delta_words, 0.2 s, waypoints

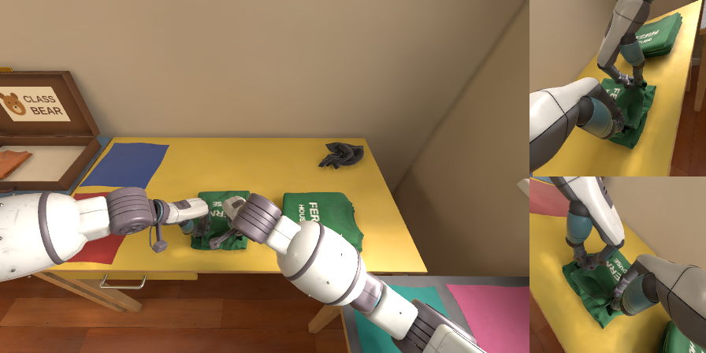R -86 629 347, 0 100 1, -42 -1 91, 0, tips 22 48 154, 31 65 155, 5 62 153. L -202 629 339, 0 100 0, -66 0 -75, 0, tips 21 -52 152, 31 -62 154, 6 -64 154. Base. Head 0 48. Camera 1422, 0 74 67, 100 0 0

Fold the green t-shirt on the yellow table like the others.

R up 2 near 1 tipaway 0 open 1t504535484i498476489m502491495 L up 1 tipaway 0t504470486i498518491m501510495 B500500500 E501500
